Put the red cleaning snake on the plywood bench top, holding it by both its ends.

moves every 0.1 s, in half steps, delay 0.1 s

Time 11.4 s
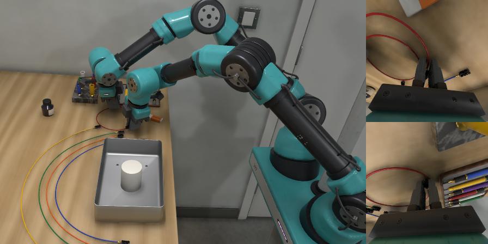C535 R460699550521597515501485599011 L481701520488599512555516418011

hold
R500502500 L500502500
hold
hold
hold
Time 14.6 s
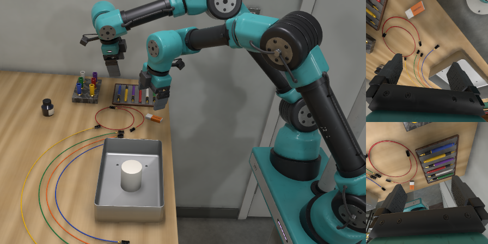C535 R461662560520597515501485599094 L495664512488599512555517419094

done
